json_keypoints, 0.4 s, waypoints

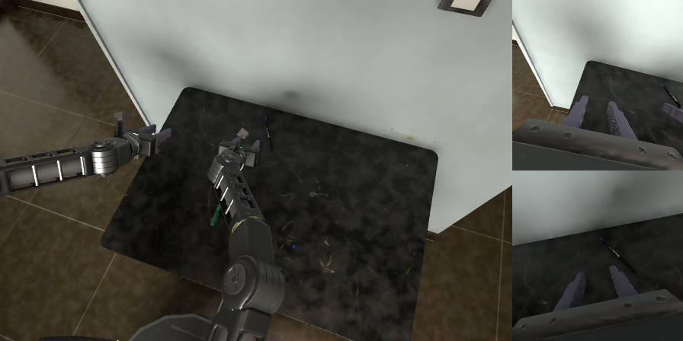R 815 -16 41, 73 6 -68, 8 -100 -1, 49. L 730 232 117, 75 0 -67, 1 -100 0, 40. Camera 297 -273 1010, 40 18 -90, 33 -94 -4
{"right": {"points": [727.1, -23.7, 122.5, 811.7, 18.4, 40.9, 817.3, -50.5, 40.5]}, "left": {"points": [640.1, 231.5, 197.2, 729.8, 202.0, 117.3, 729.4, 261.7, 117.1]}}

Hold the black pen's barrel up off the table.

{"right": {"points": [763.7, -118.5, 125.2, 838.7, -54.3, 51.8, 861.0, -103.1, 51.6]}, "left": {"points": [640.0, 231.3, 197.0, 729.8, 201.9, 117.2, 729.5, 261.5, 117.1]}}
